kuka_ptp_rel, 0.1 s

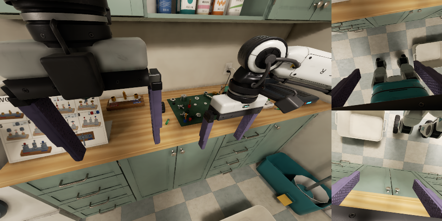R joints 112 65 -90 126 -70 101 -117, 340 -261 199, 0 0 -100, 0 100 0, 128. L joints 126 19 -82 103 -51 100 -89, 304 29 325, 0 0 -100, 0 -100 0, 128. Torso joints 395. Base. Head -15 37. Camera 154 -22 499, 78 -20 -59, -25 -97 0

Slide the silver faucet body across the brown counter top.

R: PTP_REL {A1 -0.14, A2 0.04, A3 -0.09, A4 -0.24, A5 -0.14, A6 -0.02, A7 -0.30}
L: PTP_REL {A1 -0.14, A2 -0.10, A3 -0.12, A4 -0.27, A5 -0.13, A6 0.04, A7 -0.21}
SET_base({forward 11.1, left -0.5, turn_left -0.64})
